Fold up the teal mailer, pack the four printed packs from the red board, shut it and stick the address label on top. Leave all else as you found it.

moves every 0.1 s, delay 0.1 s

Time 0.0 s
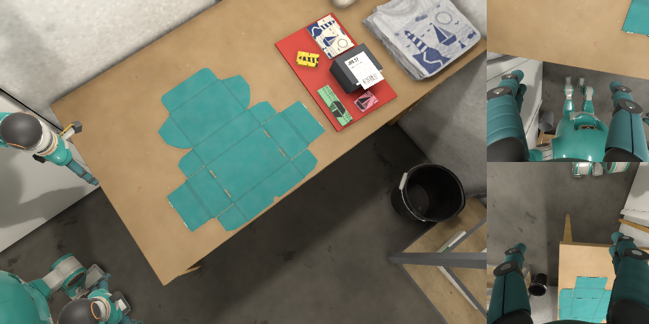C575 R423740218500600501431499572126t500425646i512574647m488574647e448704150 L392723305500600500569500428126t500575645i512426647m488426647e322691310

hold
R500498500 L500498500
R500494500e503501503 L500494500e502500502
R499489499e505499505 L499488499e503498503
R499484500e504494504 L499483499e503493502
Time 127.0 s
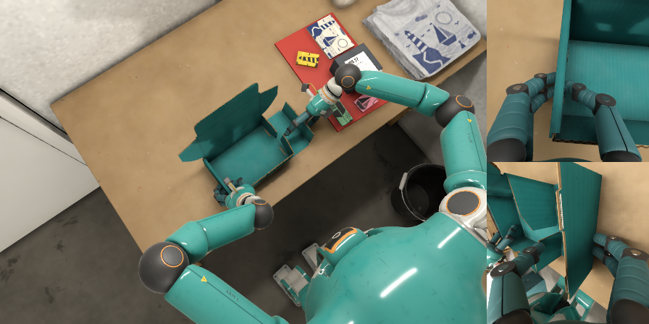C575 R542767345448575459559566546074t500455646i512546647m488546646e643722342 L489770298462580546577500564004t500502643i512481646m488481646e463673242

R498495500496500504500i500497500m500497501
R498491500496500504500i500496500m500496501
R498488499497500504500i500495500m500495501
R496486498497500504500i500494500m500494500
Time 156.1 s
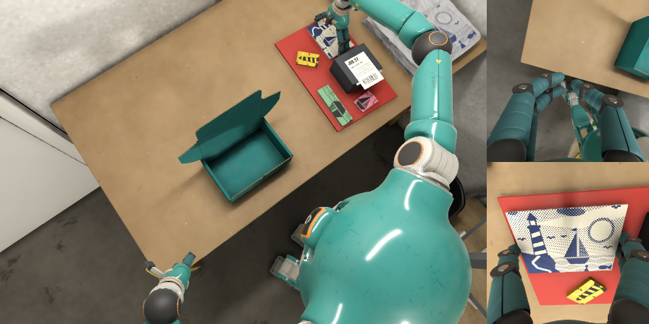C575 R576773434500600499552499415126t500419642i512580643m488581643e621701376 L462741240500595531560475576010t500514645i512487647m488488647e474668150

R500492500
R500488500
R500478500
R500468500
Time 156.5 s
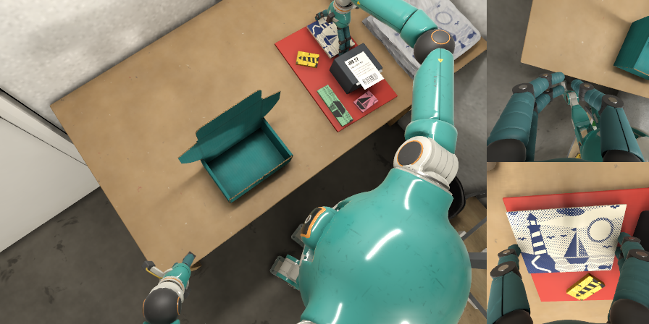C575 R577770434500600500553500415126t500419642i512580644m488580643e622699376 L462741241500595531560475576010t500514645i512487647m488488647e474668150

R500461499
R500459497500498500500
R497466489500495500500
R495478479500491500500
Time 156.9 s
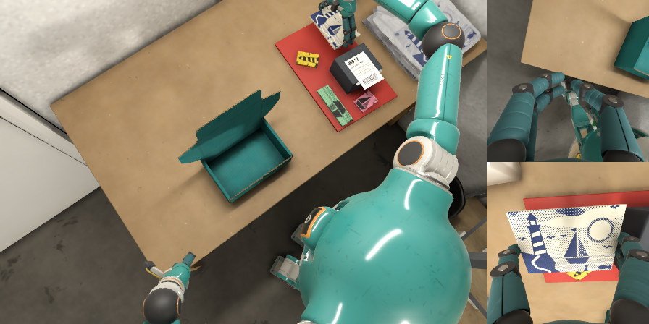C575 R576752433500600500554500416126t500419642i512580644m488580643e625689376 L462741241500595531560475576010t500514645i512487647m488488647e474668150

R493489467500486500500i500491504m500493503
R490496457500482500500
R488500449500479500500
R487501445499477500500
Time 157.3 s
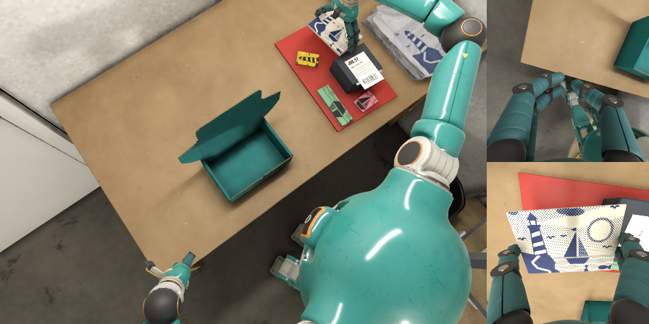C575 R574748420500600501569500428126t500419642i512580644m488580643e631682373 L462741241500595531560475576010t500514645i512487647m488488647e474668150

R487501443499476500500
R487500442499476501500
R487500442499476500500
R487501443499476500500
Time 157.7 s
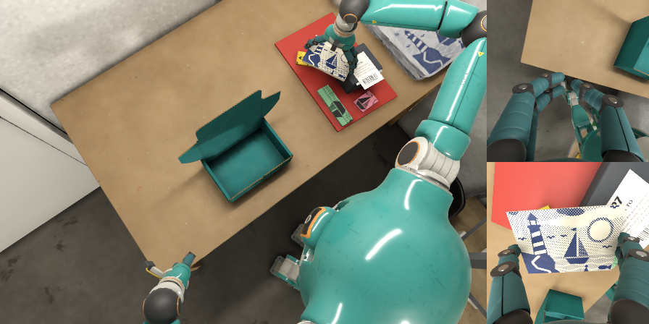C575 R568748396500600501590500456126t500419642i512580644m488580643e636671369 L462741241500595531560475576010t500514645i512487647m488488647e474668150

R486501444499476500500
R487500443500476500500
R486501443500476500500
R485500444499477500500
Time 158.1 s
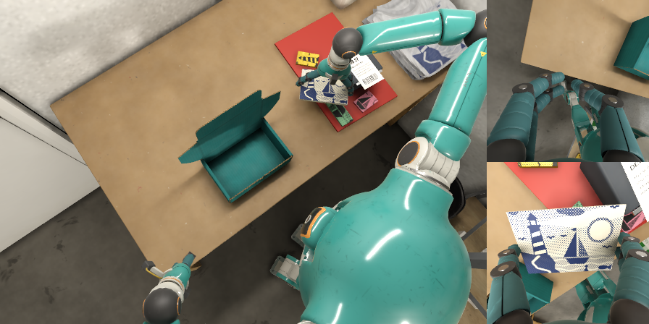C575 R563749370500600501600500492126t500419642i512580644m488580643e635671369 L462741241500595531560475576010t500514645i512487647m488488647e474668150

R479501446499478500500
R473502450499480500500e455556519
R464502456499482500500e439552515
R457501461500485500500
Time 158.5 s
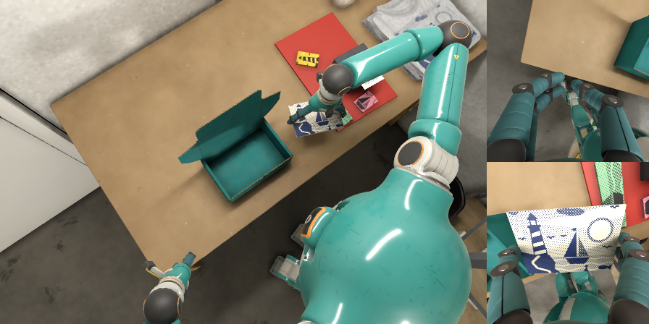C575 R553749344500600500596500528126t500419642i512580644m488580643e616698378 L462741241500595531560475576010t500514645i512487647m488488647e474668150

R452502467500488500500e427531502
R450503470499490500500e431512497
R449502472499490500500e435497493
R449501473500491501500e439498488
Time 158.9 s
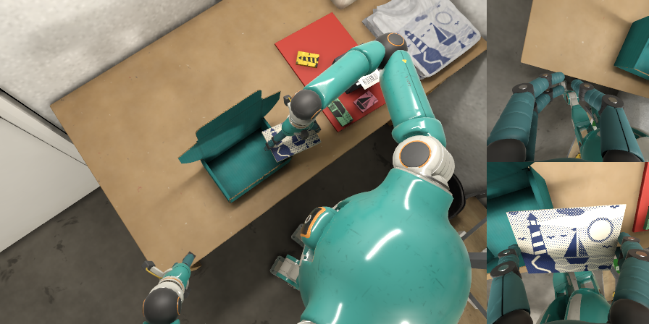C575 R535750331501600500590499544126t500419642i512580644m488580643e591706377 L462741241500595531560475576010t500514645i512487647m488488647e473668150

R452502475500491501500e446497485
R456502477499492501500e453493484
R464500482500494501500e464494485
R474501486500495501500
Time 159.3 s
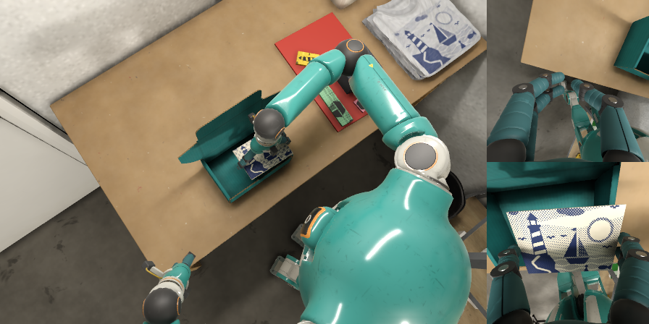C575 R513751320500600500583500556126t500419642i512580644m488580643e567704371 L462741240500595531560475576010t500514645i512487647m488488647e474668150

R487500492
R496500498
hold
hold
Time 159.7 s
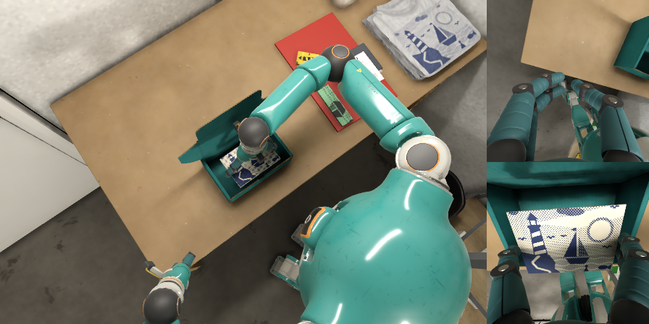C575 R506751316500600500581500559126t500419642i512580644m488580643e560704367 L462741240500595531560475576010t500514645i512487647m488488647e474668150

hold
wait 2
R501499500
Rt500512505i500492503
hold
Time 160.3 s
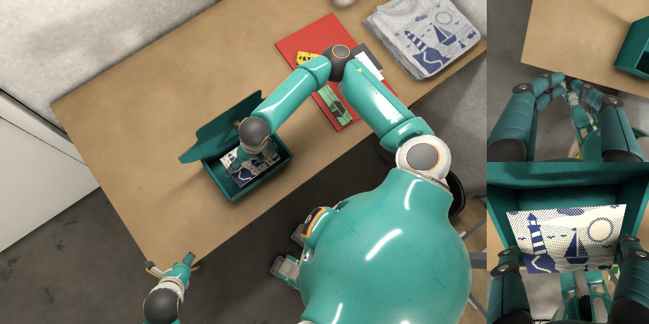C575 R506751316500600500581500559126t500419642i512580644m488580643e560704367 L462741240500595531560475576010t500514645i512487647m488488647e474668150

hold
R499512501500500499500
R498525501
R499534501
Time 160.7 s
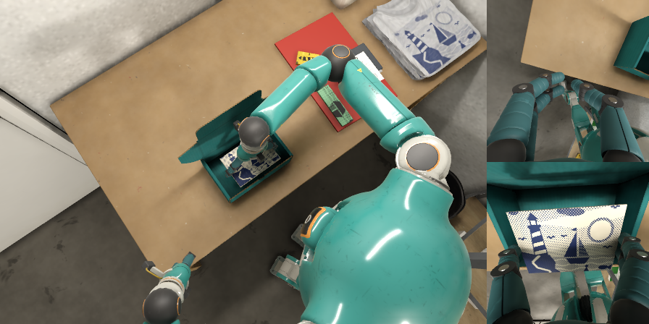C575 R506753316500600500581500559126t500419642i512580643m488580643e560704367 L462741240500595531560475576010t500514645i512487647m488488647e474668150

R500536501
R500532500
R500526500
R500521500
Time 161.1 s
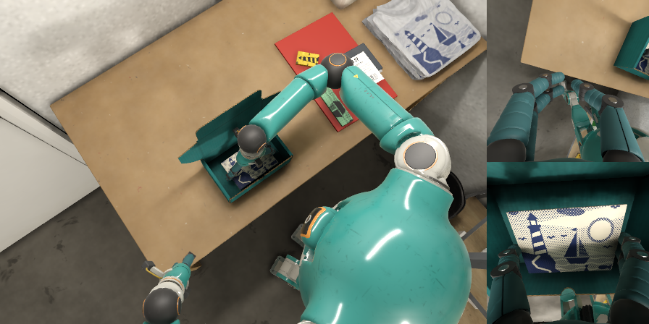C575 R506768317501600500581499559126t500419642i512580643m488580643e562712366 L462741241500595531560475576010t500514645i512487647m488488647e474668150

R500516500
R500508500
R500502500
hold
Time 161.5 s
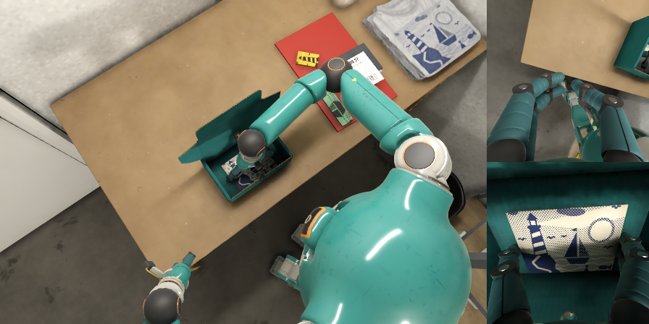C575 R506775317500600500581500559126t500419643i512581643m488581643e563715365 L462741240500595531560475576010t500514645i512487647m488488647e474668150

hold
R500500500
hold
hold
hold
R500500500
hold
hold
hold
Rt500511504i500490504
R500500500
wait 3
Rt500506503i500495503m500496502
R500502500t500501500i500499500m500499500
Rt500499499i500501499m500501499
R501502500t500497498i500502498m500503498
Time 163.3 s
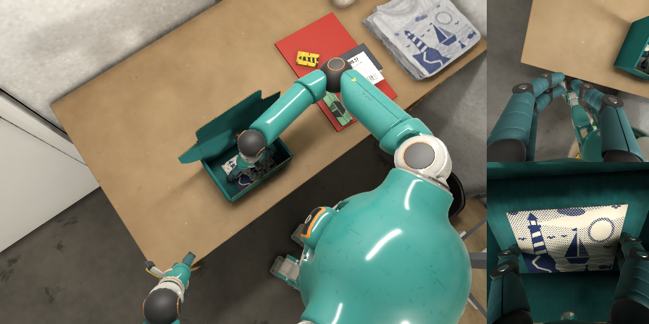C575 R506775316500600500581499559126t500419642i512581643m488581642e562715365 L462741240500595531560475576010t500514645i512487647m488488647e474668150

Rt500496498i500504498m500504498
Rt500493495i500508495m500507495
Rt500491494i500511492m500509494
Rm500506496
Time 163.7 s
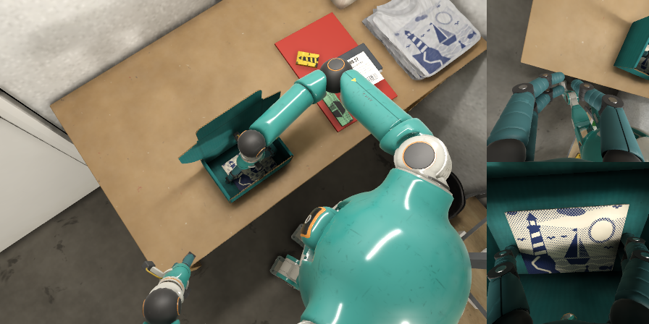C575 R506775316501600500581499559126t500415639i512585640m488585640e563716365 L462741240500595531560475576010t500514645i512487647m488488647e474668150

Ri500503497
Rm500501499
hold
hold
R500494500
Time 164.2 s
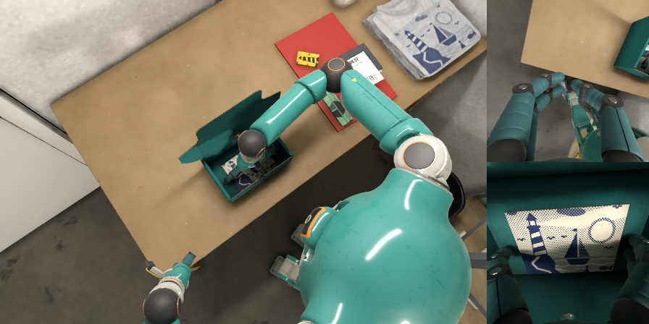C575 R506775316500600500581500559126t500408635i512592635m488591636e563716365 L462741240500595531560475576010t500514645i512487647m488488647e474668150

R500480500
R500466500
R500458500
R502459501
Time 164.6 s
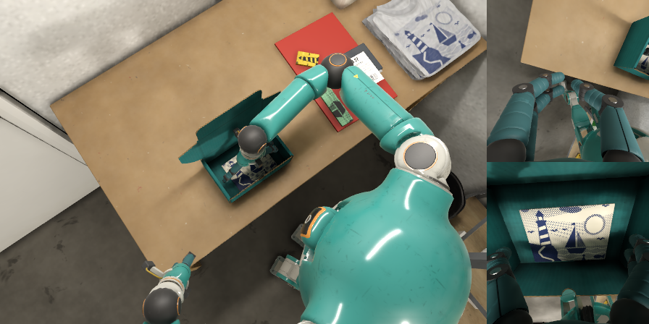C575 R506765317500600500581500559126t500408635i512592635m488591635e562712366 L462741241500595531560475576010t500514645i512487647m488488647e474668150

R507467504500501500500
R516478508500503499500
R527488513500506499500
R538494519500508500500
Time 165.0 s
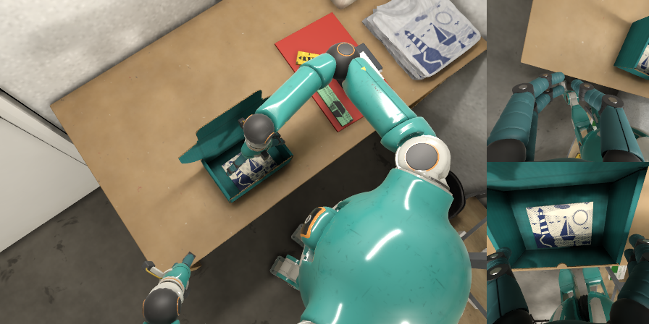C575 R513751320500600500583499555126t500408635i512592635m488591635e567703371 L462741240500595531560475576010t500514645i512487647m488488647e474668150

R549497525500510500500
R556497529500512500500
R560497531500514499500
R560498533500518499500
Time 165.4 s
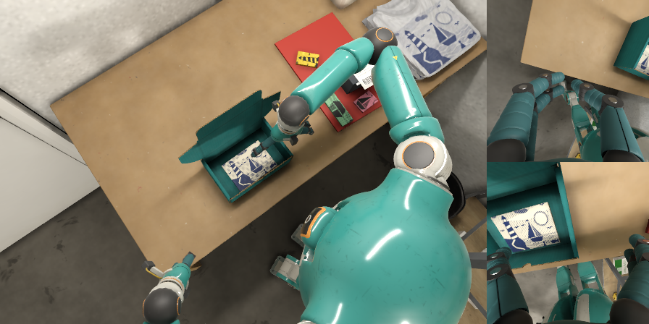C575 R536750333500600501592500539126t500408635i512592635m488591635e595697379 L462741241500595531560475576010t500514645i512487647m488488647e474668150

R555499535500525499500
R548499535500530499500
R541500535500534499500
R534501534500537500500
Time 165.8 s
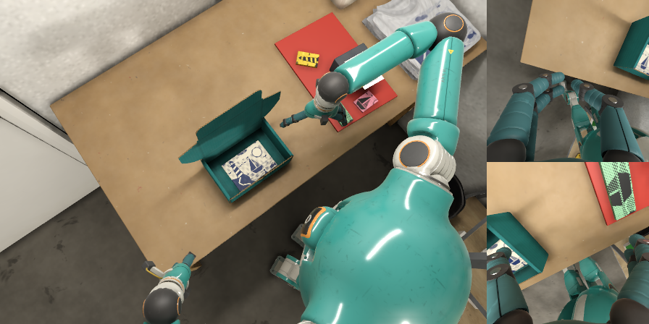C575 R556750346500600500600500503126t500408635i512592635m488591635e620685377 L462741241500595531560475576010t500514645i512487647m488488647e474668150

R530502533500538500500
R527502531500537500500
R524502528500535500500
R521502525500531500500
